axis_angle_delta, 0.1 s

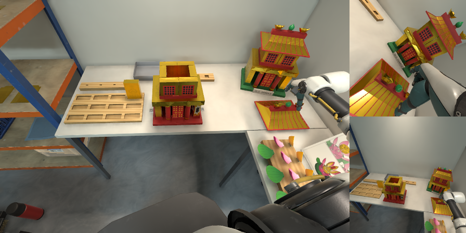R 384 -750 130, -4 -21 -98, 95 -30 2, 72, tips 15 -12 123, 15 106 123, 6 44 75, -10 40 66, -21 39 60. Base. Camera 81 -35 692, 56 -23 -79, -36 -93 1

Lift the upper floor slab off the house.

position: 0.3 0.3 0.3; gripper: 6.9; thumb: 0.0 0.3 0.1; index: 0.0 -0.7 0.1; middle: 0.0 0.0 0.0; little: 0.0 0.0 0.0
base: 0.0 0.0 0.0
